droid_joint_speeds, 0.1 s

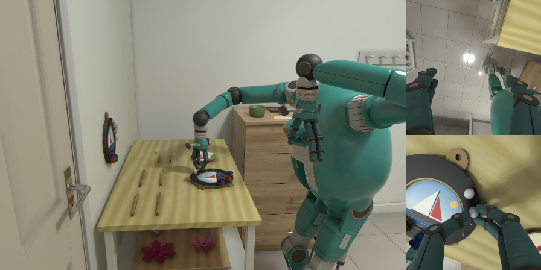R joints 73 63 -71 93 83 -78 111, 491 -269 39, 0 0 -100, 43 -90 0, 7, tips 0 -14 145, 12 13 147, -12 8 146. L joints 98 102 -60 128 -61 99 -38, 307 321 314, -1 0 -100, 0 -100 0, 126, tips 0 75 145, 12 -74 147, -12 -74 147. Torso joints 473. Base. Camera 786 1139 619, -20 -94 -28, -98 21 0

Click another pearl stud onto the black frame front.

[-0.02, -0.01, -0.01, -0.01, -0.02, 0.03, 0.00, 1.00, 0.000, 0.000, 0.000, 0.000, 0.000, 0.000, 0.000, 0.000, 0.000, 0.00, 0.00, 0.00, 0.00, 0.00, 0.00, 0.01, 0.00, 0.000, 0.000, 0.000, 0.000, 0.000, 0.000, 0.000, 0.000, 0.000, 0.000, 0.000, 0.000, 0.00]
